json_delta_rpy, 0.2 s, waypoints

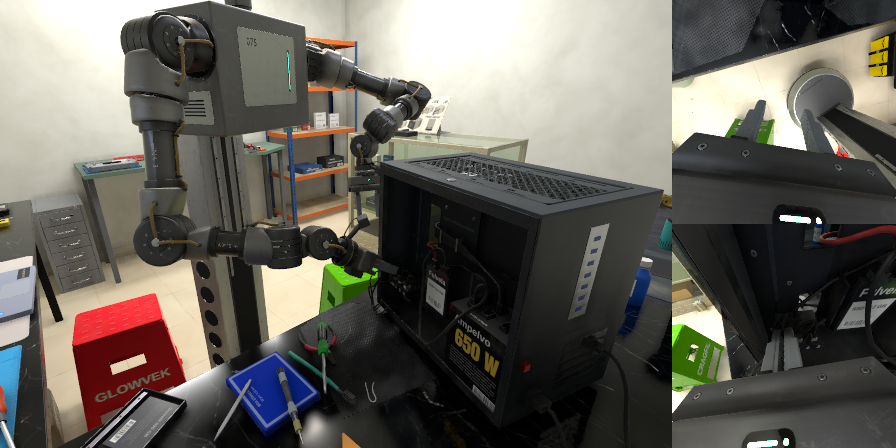R 483 -39 914, 60 64 -48, 78 -60 16, 4. L 325 193 959, 16 -18 -97, -75 -66 -1, 50. Base. Camera 730 -763 1321, -45 82 -36, 88 47 -2

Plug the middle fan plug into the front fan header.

{"right": {"position": {"x": 5.6, "y": 6.6, "z": -0.3}, "grip": 0.00}, "left": {"position": {"x": -0.1, "y": 0.2, "z": -1.0}, "rotation": {"roll": 0.0, "pitch": 0.3, "yaw": 0.3}}, "base": {"forward": -0.3, "left": 0.0, "turn_left": 0.0}}
